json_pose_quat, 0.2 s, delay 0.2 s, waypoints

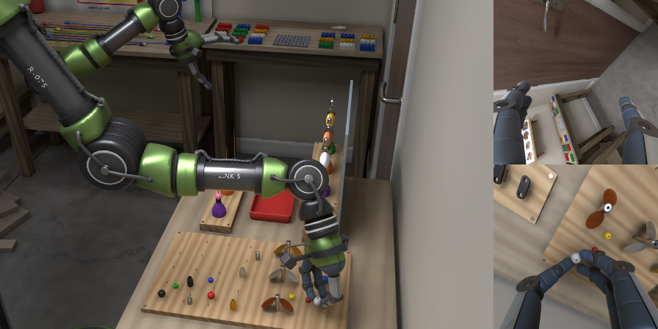R 552 -524 44, 0 0 -100, -6 100 0, 6, tips 0 -12 145, 12 14 147, -12 8 146. L 642 220 226, 83 0 -56, -56 0 -83, 126, tips 0 75 145, 12 -74 147, -12 -74 147. Base. Camera 126 -1176 826, 33 78 -53, 92 -40 -1
{"right": {"position": [0.552, -0.524, 0.044], "rotation": [0.000, 0.030, -1.000, 0.000], "gripper": 0.006, "thumb": [0.000, -0.012, 0.145], "index": [0.012, 0.014, 0.147], "middle": [-0.012, 0.008, 0.146]}, "left": {"position": [0.642, 0.220, 0.226], "rotation": [0.330, -0.624, 0.626, -0.331], "gripper": 0.126, "thumb": [0.000, 0.075, 0.145], "index": [0.012, -0.074, 0.147], "middle": [-0.012, -0.074, 0.147]}, "base": [0.000, 0.000, 0.000]}

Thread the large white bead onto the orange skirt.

{"right": {"position": [0.553, -0.447, 0.104], "rotation": [0.002, 0.078, -0.997, -0.004], "gripper": 0.002, "thumb": [0.000, -0.010, 0.145], "index": [0.012, 0.012, 0.146], "middle": [-0.012, 0.007, 0.146]}, "left": {"position": [0.642, 0.221, 0.227], "rotation": [0.330, -0.625, 0.627, -0.327]}}
